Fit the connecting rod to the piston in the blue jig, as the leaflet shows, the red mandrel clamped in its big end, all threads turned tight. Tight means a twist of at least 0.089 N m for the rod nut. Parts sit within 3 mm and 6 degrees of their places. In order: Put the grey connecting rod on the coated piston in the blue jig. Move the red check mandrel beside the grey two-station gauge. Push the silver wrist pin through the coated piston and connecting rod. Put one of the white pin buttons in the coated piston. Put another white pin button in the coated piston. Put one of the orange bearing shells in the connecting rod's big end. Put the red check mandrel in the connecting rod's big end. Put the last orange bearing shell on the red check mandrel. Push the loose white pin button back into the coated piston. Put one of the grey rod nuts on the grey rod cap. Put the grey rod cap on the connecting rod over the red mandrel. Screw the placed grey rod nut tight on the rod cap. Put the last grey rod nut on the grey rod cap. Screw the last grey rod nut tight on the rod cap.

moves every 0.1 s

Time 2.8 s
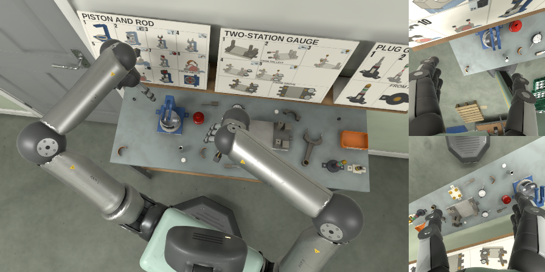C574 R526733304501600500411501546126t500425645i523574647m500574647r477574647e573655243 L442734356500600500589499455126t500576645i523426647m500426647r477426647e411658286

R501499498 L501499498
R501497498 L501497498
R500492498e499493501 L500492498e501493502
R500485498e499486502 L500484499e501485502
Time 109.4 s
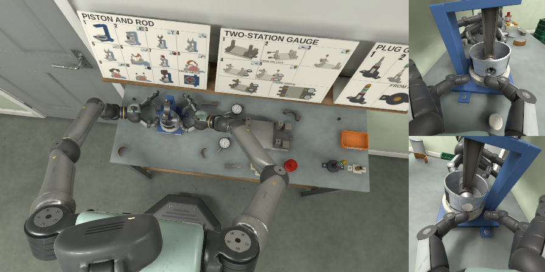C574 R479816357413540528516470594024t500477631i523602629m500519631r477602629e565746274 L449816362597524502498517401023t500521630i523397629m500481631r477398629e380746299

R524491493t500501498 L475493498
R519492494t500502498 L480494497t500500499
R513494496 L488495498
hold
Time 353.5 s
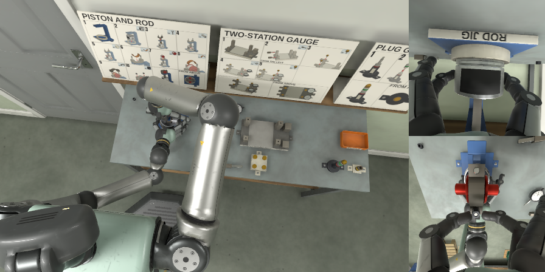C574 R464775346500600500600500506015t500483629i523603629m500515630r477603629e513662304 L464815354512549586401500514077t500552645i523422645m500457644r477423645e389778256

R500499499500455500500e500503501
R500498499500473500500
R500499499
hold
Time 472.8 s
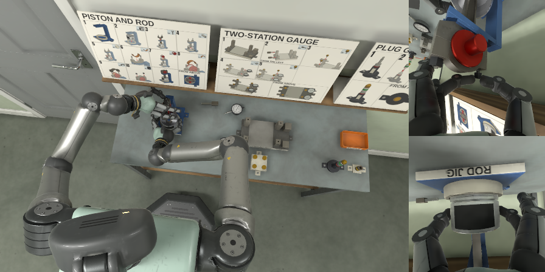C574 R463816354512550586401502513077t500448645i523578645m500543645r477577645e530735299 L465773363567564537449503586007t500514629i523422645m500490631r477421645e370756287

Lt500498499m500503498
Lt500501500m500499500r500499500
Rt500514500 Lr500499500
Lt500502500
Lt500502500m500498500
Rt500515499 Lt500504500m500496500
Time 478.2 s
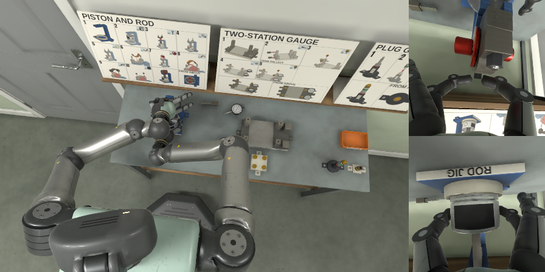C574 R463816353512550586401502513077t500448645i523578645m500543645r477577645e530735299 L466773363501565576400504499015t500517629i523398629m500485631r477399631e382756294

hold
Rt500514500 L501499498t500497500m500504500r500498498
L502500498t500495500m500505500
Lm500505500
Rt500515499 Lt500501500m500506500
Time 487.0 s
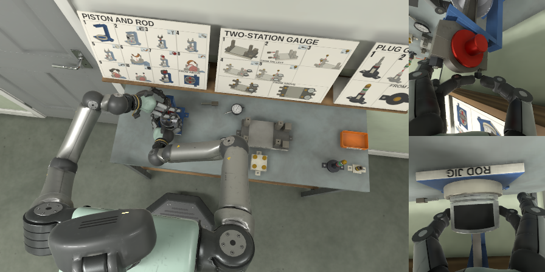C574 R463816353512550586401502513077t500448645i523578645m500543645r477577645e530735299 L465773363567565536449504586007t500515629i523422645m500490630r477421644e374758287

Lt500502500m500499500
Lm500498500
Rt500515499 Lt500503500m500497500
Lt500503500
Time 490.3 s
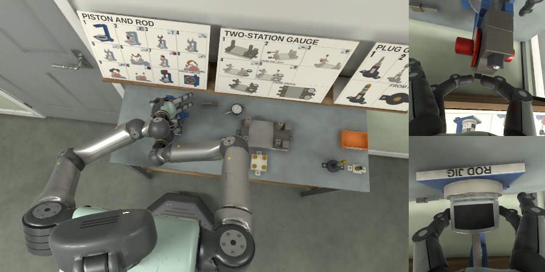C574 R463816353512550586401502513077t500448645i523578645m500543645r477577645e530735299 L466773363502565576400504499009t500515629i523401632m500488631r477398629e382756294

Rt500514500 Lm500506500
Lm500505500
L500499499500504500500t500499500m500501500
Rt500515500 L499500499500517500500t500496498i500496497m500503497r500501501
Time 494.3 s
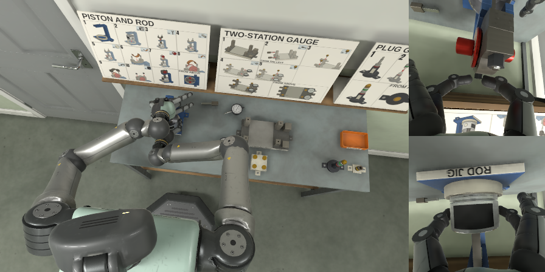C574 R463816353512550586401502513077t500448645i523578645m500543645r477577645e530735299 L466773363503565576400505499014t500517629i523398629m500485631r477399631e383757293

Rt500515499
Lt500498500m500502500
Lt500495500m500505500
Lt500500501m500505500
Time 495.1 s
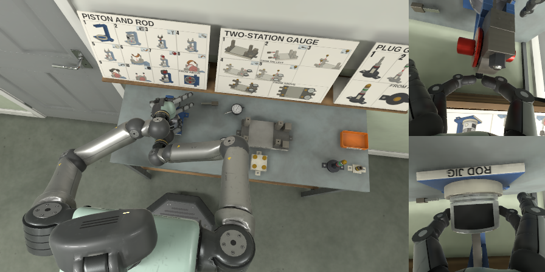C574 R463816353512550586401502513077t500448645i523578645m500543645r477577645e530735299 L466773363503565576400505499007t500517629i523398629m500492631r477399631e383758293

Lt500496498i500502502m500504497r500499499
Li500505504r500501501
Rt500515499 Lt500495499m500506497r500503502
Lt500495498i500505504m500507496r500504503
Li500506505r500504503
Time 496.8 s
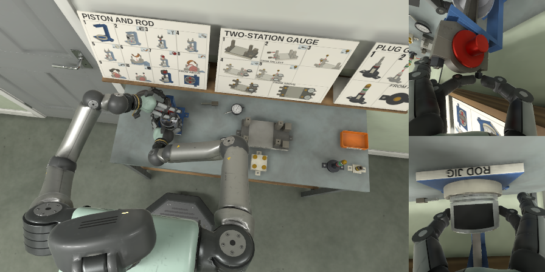C574 R463816353512550586401502513077t500448645i523578645m500543645r477577645e530735299 L466773363567565536449505586007t500516629i523417643m500491631r477416643e373757288

Rt500515500 Li500503501r500500499
Li500503501r500502501
Rt500515499 Lt500495498i500501501m500507496
Lt500499499i500498500m500502499r500499500
Lt500501500i500498499m500499500
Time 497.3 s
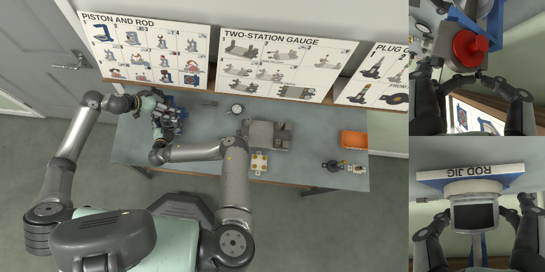C574 R463816353512550586401502513077t500448645i523578645m500543645r477577645e530735299 L465773363567565536449505586007t500516629i523419644m500491631r477417643e373758288

Rt500514500
Lt500502500m500499500
Lt500502500m500498500
Rt500515500 Lt500504500m500497500
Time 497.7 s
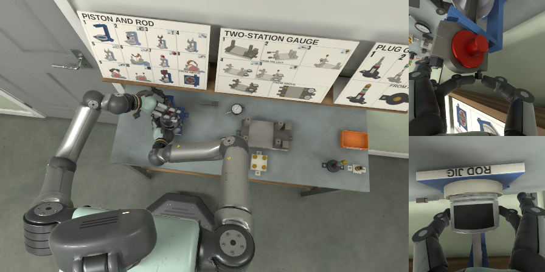C574 R463816353512550586401502513077t500448645i523578645m500543645r477577645e530735299 L466773363567565536449505586010t500517629i523418643m500489630r477415642e373758288

Rt500515499 Lt500502500m500496500
Lt500501500
Lt500499500i500492496m500497500r500494496
Lt500498500i500487492r500490493
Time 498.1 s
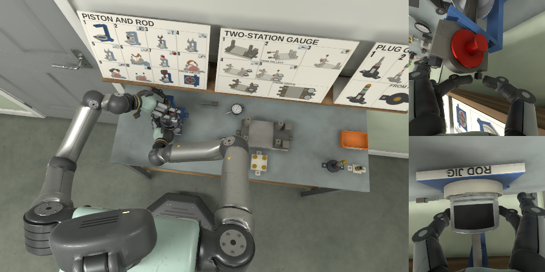C574 R463816353512550586401502513077t500448645i523578645m500543645r477577645e530735299 L466773363567565536449505586016t500519629i523414641m500485631r477413641e373758288

Rt500514500 Li500487491m500499500r500486490
L501499499500494500500i500490492r500489492
L503499498500477500500i500491493r500491493
L504499496501463501500i500493495
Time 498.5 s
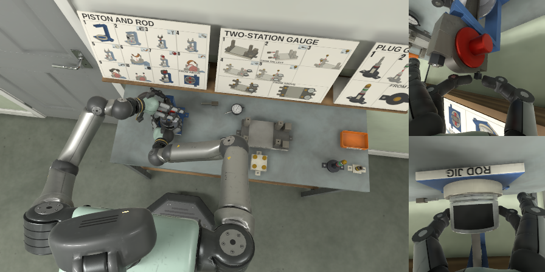C574 R463816353512550586401502513077t500448645i523578645m500543645r477577645e530735299 L466774364557566550431505572015t500517629i523401632m500485631r477400631e374760285

Rt500515500 L504498495501458500500i500495496r500497497
L504497496501458500500
Rt500515499 L504498497500459500500
L503500496500459500500t500499500i500498498
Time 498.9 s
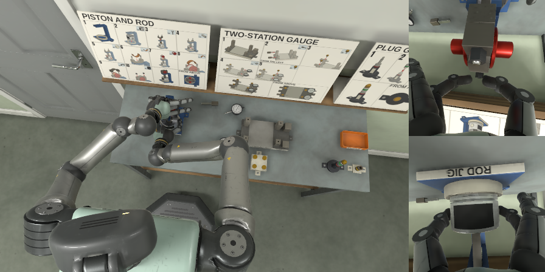C574 R463816353512550586401502513077t500448645i523578645m500543645r477577645e530735299 L466773364523566572404506526016t500518629i523400632m500485631r477398630e380764283

L501501497500470500500i500498498
Rt500514500 L500499498501486501500
hold
Lt500499500
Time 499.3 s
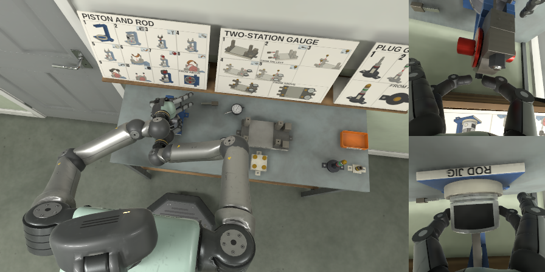C574 R463816353512550586401502513077t500448645i523578645m500543645r477577645e530735299 L466773363502565576400505498014t500517629i523401632m500485631r477398629e382757293

Rt500515499 L500500499
Li500496497m500501500
Lt500496500m500504500
Lt500500499m500505500
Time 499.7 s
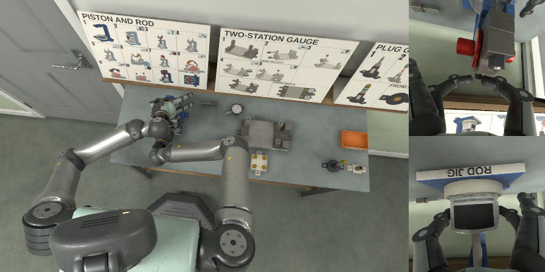C574 R463816353512550586401502513077t500448645i523578645m500543645r477577645e530735299 L466773363502565576400505499012t500516629i523399630m500487631r477398629e382757293

Rt500514500 Lt500501500m500505500
Lt500501500m500505500
Lm500505500
Lm500505500
Rt500515499 Lt500498499m500501499
L500499499t500496498i500503502m500504497r500502502
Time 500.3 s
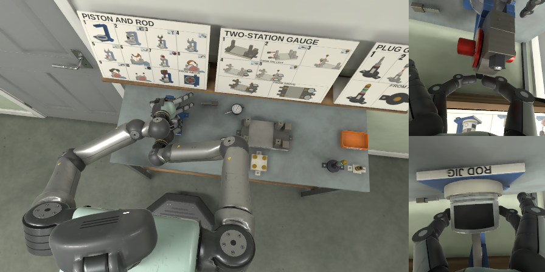C574 R463816353512550586401502513077t500448645i523578645m500543645r477577645e530735299 L466773363503565576400505499007t500517629i523398629m500492631r477398629e382757293

Li500505504r500505504
Rt500514500 Lt500495498i500506505m500506497r500506505
Li500506504m500507496r500506505
Lt500495498i500506505m500508496r500506505
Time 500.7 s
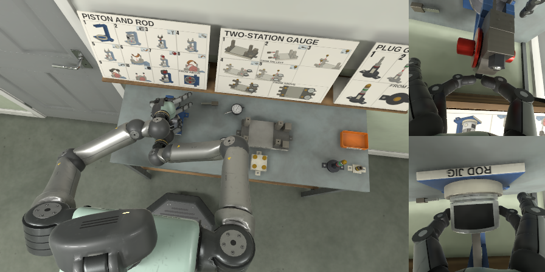C574 R463816353512550586401502512077t500448645i523578645m500543645r477577645e530735299 L466773363503565576400505499007t500516629i523405635m500491631r477404634e382757293

Rt500515500 L500499499500511500500t500494497i500507505m500509495r500507505
Rt500515499 L500499499499525500500i500506504r500507505
L499499499500533499500t500493497i500507504m500510494r500506504e503531456
Rt500514499 L499499500501535499500t500493496i500507504m500511493r500507504
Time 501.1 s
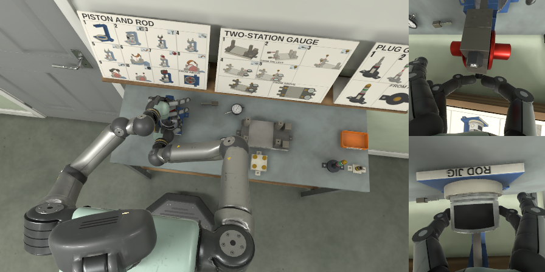C574 R463816353512550586401502513077t500448645i523578645m500543645r477577645e530735299 L466773363530565569407506535007t500516629i523412640m500491631r477411640e381766281

L499499501500534500500i500507504
L499500501500534501500i500507504r500505503e500493511
Rt500515500 L500500502500534501500i500507503r500505503e482479525
L500500502499535500500e471468533
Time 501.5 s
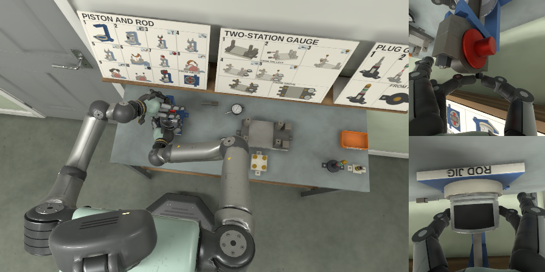C574 R463815353512550586401502513077t500448645i523578645m500543645r477577645e530735299 L466773363560565546436505577007t500516629i523420644m500492631r477417643e381765281

L500500501499525500500e477473527
L500500501
hold
L502499500500500500500
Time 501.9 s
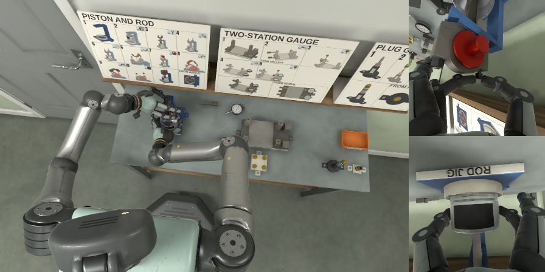C574 R463816353512550586401502512077t500448645i523578645m500543645r477577645e530735299 L465773363567566536449505586007t500516629i523422644m500491631r477419644e375758288

Rt500515499
hold
Rt500514500 Lt500494497i500500501m500510494
Lt500497499m500504498
Lt500501500i500501500m500500501
Rt500515499 Li500501500m500499500
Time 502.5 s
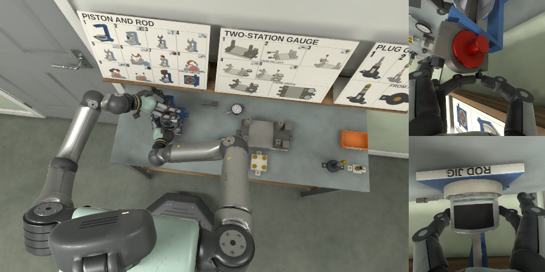C574 R463816353512550586401502513077t500448645i523578645m500543645r477577645e530735299 L465773363567565535449506586007t500516629i523421645m500491631r477419644e374758288

hold
Lt500502500m500498500
Lt500503500i500496498m500496500r500497499
Rt500514500 Lt500503500m500496500
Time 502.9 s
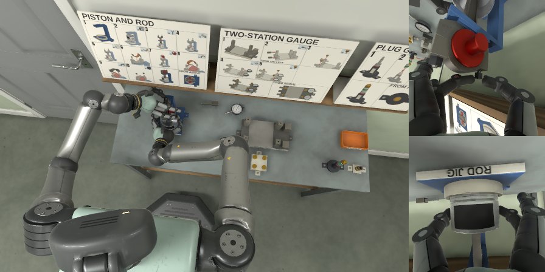C574 R463816353512550586401502513077t500448645i523578645m500543645r477577645e530735299 L466773363567565535449506586012t500518629i523421644m500488631r477417644e374758288

Lt500502500m500496500r500498499
Lt500499500i500491496m500497500r500494496
Rt500515499 Lt500498500i500485492r500494496
Li500484490r500487491
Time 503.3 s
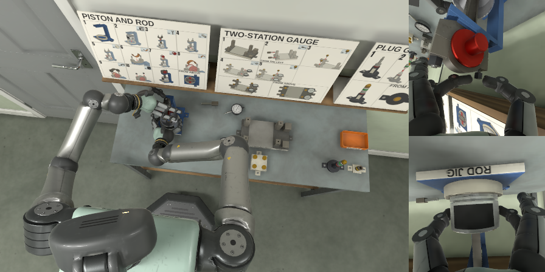C574 R463816353512550586401502513077t500448645i523578645m500543645r477577645e530735299 L466773363567565535449506586016t500518629i523409638m500485631r477412640e375758288

L501499499500499500500t500498500i500489492r500487490
Rt500514500 L502500498500485501500r500490493
L503500497500466501500i500494495r500492494
L504498495501457500500i500492493
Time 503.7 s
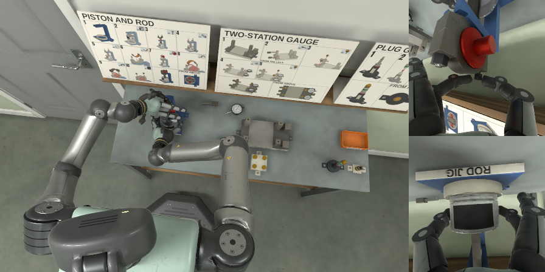C574 R463816353512550586401502513077t500448645i523578645m500543645r477577645e530735299 L466774364556566550430505571015t500517629i523404635m500485631r477400632e376762284

Rt500515500 L504497496501457499500
Rt500515499 L504498496500457500500i500496497r500499499e507496510
L504499496500457500500r500498498e504477536
L502500497501465500500e508475538
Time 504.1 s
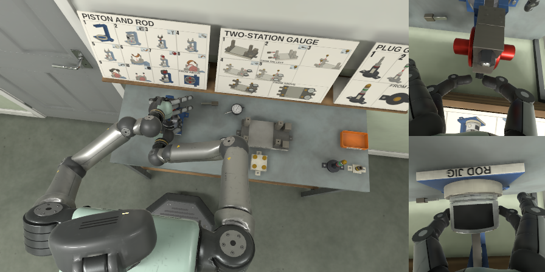C574 R463816353512550586401502513077t500448645i523578645m500543645r477577645e530735299 L466773363511566574401506508016t500518629i523398630m500485631r477399631e381762287

Rt500514500 L500500498501481500500
Lt500498500
Lr500497497
Rt500515500
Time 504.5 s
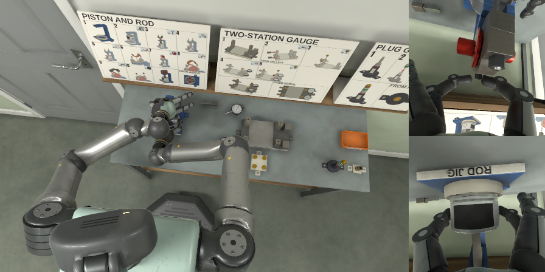C574 R463816353512550586401502513077t500448645i523578645m500543645r477577645e530735299 L466773363503566575400506498014t500516629i523397629m500485631r477400631e383758292

Rt500515499
L501499499t500500499
hold
hold
Rt500514500
Lt500500501
hold
Rt500515500
hold
Rt500515499
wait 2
Rt500514500 Lm500501500r500498498
Lm500505500
hold
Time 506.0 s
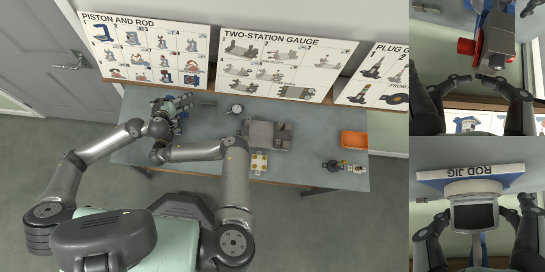C574 R463816353512550586401502513077t500448645i523578645m500543645r477577645e530735299 L466773363503566575400506499013t500517629i523397629m500486631r477400632e383758292

Rt500515500 Lm500505500
Rt500515499 Lm500505500
L500499498500503501500m500505500
L500499499499515501500m500505500
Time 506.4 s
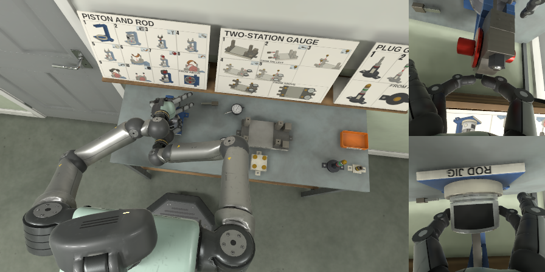C574 R463816353512550586401502513077t500448645i523578645m500543645r477577645e530735299 L466773363504566575400506500008t500517630i523397629m500491631r477400632e383759292

L499499499499528500500t500498499i500501501m500503498
Rt500514500 L498499499500533499500t500495497i500504504m500504496r500499499e504526461
L498499501501534500500i500506505m500505496r500501501
L499500501500534500500t500493497i500506505m500507496r500503502
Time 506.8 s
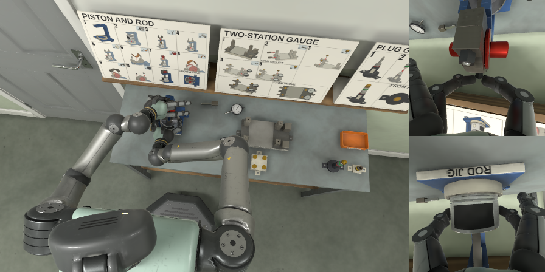C574 R463816353512550586401502513077t500448645i523578645m500543645r477577645e530735299 L466773363537566566411506544008t500517629i523400632m500491631r477401633e384768278

L499500501500535500500i500506505m500509495r500504503e491488516
Rt500515499 L500500501500535500500t500493497i500506505r500504503e472473529
L499500501499532500500i500507505m500510495r500507505e466465533
L499500501499520500500t500492496i500504503m500511494
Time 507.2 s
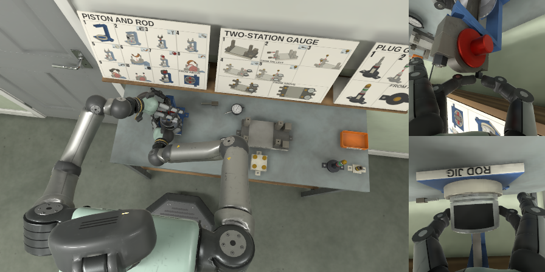C574 R463816353512550586401502513077t500448645i523578645m500543645r477577645e530735299 L466773363564566539444506583007t500516629i523407637m500491631r477406636e375759287

Rt500514500 Li500503502r500507504
Li500503502r500506504
Rt500515500 Li500502501r500506503
Li500502501r500506503
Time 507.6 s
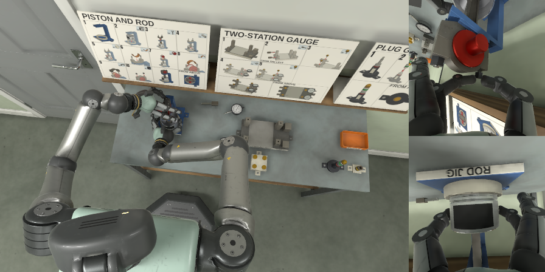C574 R463816353512550586401502513077t500448645i523578645m500543645r477577645e530735299 L465773363567566535449506586007t500516629i523411640m500491631r477414641e374757289

Rt500515499 Lt500494497i500501501m500510495r500503502
Lt500498499i500499500m500504498r500498499
Lt500501500m500500501r500496498
Rt500514500 Lm500499500
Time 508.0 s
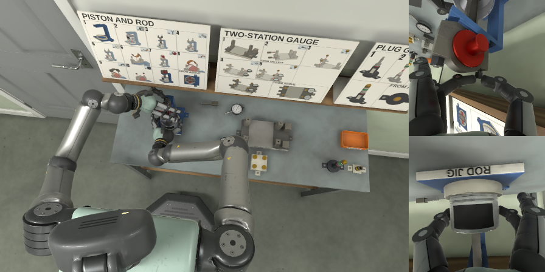C574 R463816353512550586401502513077t500448645i523578645m500543645r477577645e530735299 L465773363567566535449506586007t500516629i523411640m500491631r477416642e374757289

Lt500501500
Lt500502500m500498500
Rt500515499 Lt500504500m500496500
Lt500504500m500496500
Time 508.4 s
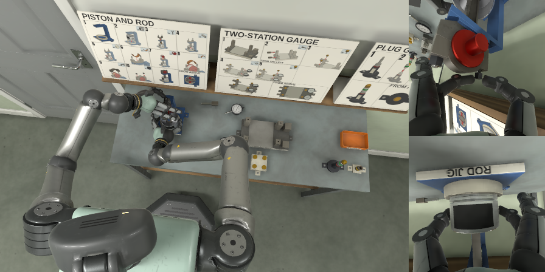C574 R463816353512550586401502513077t500448645i523578645m500543645r477577645e530735299 L466773363567566535449506586013t500519629i523412641m500488631r477414641e374757289

Lt500502500
Rt500514500 Lt500499500i500496497m500497500r500494496
Lt500497500i500489492r500489492
Lr500488491
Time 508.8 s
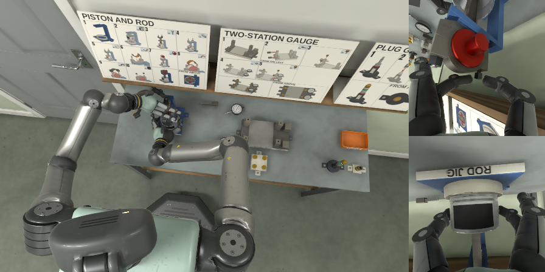C574 R463816353512550586401502512077t500448645i523578645m500543645r477577645e530735299 L466773363567566535449506586016t500518629i523408638m500485631r477407637e374757289

Rt500515499 L500499498500498500500r500490492
L502500498500483501500r500493495
L503499497500465501500i500496496
Rt500514500 L505498496501456500500i500496496r500497498
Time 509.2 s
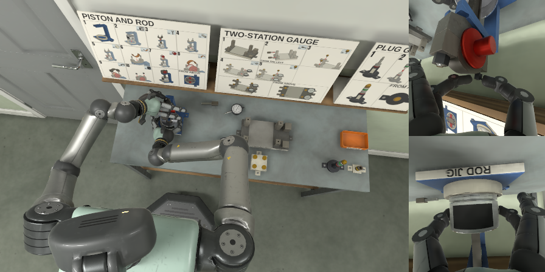C574 R463816353512550586401502513077t500448645i523578645m500543645r477577645e530735299 L466774364555567550429506570015t500517629i523402633m500485631r477398630e376761285

L505497496501453500500
Rt500515499 L504498496500454500500
L503499496500455500500t500499500
L501499497501469500500
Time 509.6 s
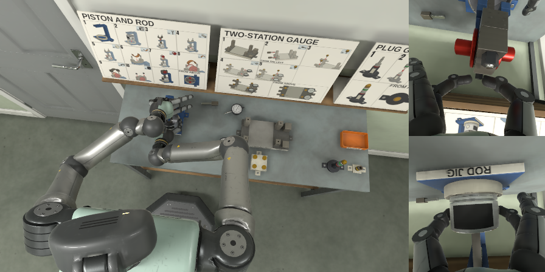C574 R463816353512550586401502513077t500448645i523578645m500543645r477577645e530735299 L466773363511567573401507509015t500518629i523402634m500485631r477398629e383761288

Rt500514500
L500499498t500499499
L500499498500500500500
hold
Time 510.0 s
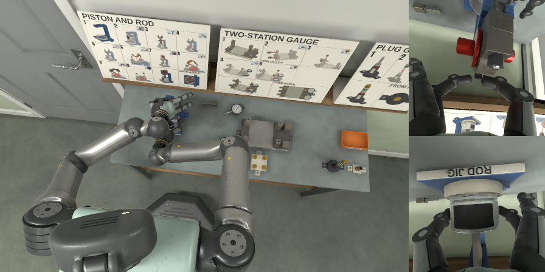C574 R463816353512550586401502513077t500448645i523578645m500543645r477577645e530735299 L466773363504566575400507499014t500516629i523402634m500485631r477398629e384759291

Rt500515499 Lt500499500i500495495m500502500
Lt500496500m500505499
hold
Lt500501500m500505500
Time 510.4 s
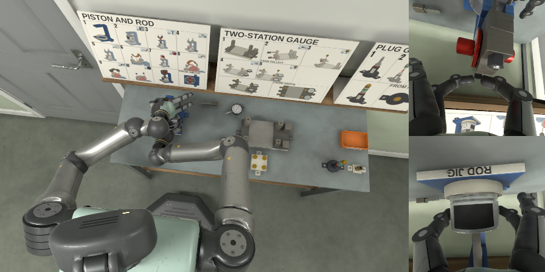C574 R463816353512550586401502513077t500448645i523578645m500543645r477577645e530735299 L466773363504566575400507499009t500515629i523402633m500489630r477398629e384759291

Rt500514500 Lm500505500
Lt500502500m500505500
Lm500505500
Rt500515500 Lt500497499i500496496m500502498
Lt500494497i500498499m500505496r500503502
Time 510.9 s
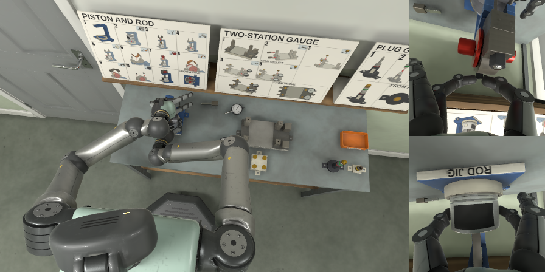C574 R463816353512550586401502513077t500448645i523578645m500543645r477577645e530735299 L466773363504566575400507499007t500517629i523402633m500492631r477398629e384759291

Rt500515499 Lt500492496i500502502m500509493r500507505
Li500505504r500509507
Li500507505m500511494r500506505
Rt500514500 Li500506505r500503502
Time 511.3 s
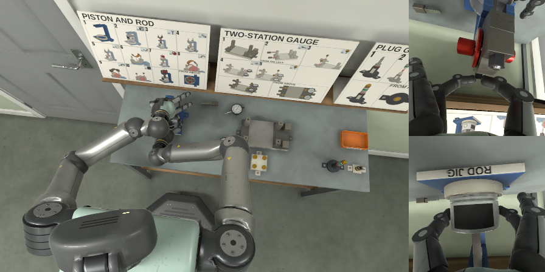C574 R463816353512550586401502513077t500448645i523578645m500543645r477577645e530735299 L466773363504566575400507499007t500516629i523406636m500491631r477410639e384759291

Li500505503r500501501
L500499499500501500500i500505503
Rt500515499 L500499499500512500500
L500499499500526500500i500506503
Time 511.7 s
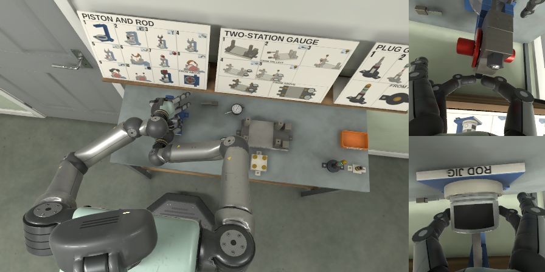C574 R463816353512550586401502512077t500448645i523578645m500543645r477577645e530735299 L466773363506567574400506502007t500516629i523412640m500491631r477411640e383760289

L499499499500533500500e501524465
Rt500514500 L498499500500534500500t500492496i500505503
L499499501500534500500i500505503r500501500e503503496
L499500501500535500500
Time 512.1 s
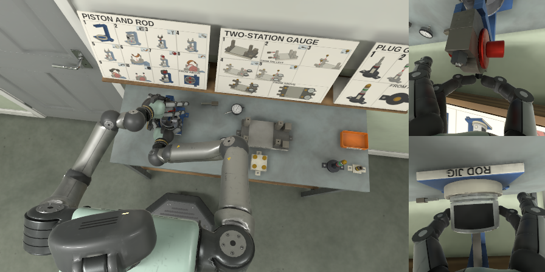C574 R463815353512550586401502513077t500448645i523578645m500543645r477577645e530735299 L466773363544566561416506554007t500516629i523418643m500491631r477411640e383767279

L499500501500535500500
Rt500515499 L500500502499534500500i500501500r500504502e475470531
L500500501499523500500m500511493r500506503
Le491487512
